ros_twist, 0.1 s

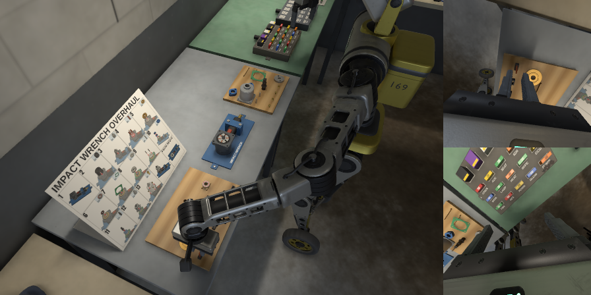R 330 -431 189, 0 0 -100, -50 -87 0, 110. L 309 692 86, 0 0 -100, 100 0 0, 20. Base. Camera 131 927 911, 25 -56 -79, -91 -41 0

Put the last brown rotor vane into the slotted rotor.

right_twist: {linear: {x: 0.000, y: 0.000, z: 0.000}, angular: {x: 0.00, y: 0.00, z: 0.00}}
right_gripper: {position: 0.110}
left_twist: {linear: {x: 0.000, y: 0.003, z: -0.007}, angular: {x: 0.00, y: 0.00, z: 0.00}}
left_gripper: {position: 0.020}
cmd_vel: {linear: {x: 0.000, y: 0.000}, angular: {z: 0.00}}
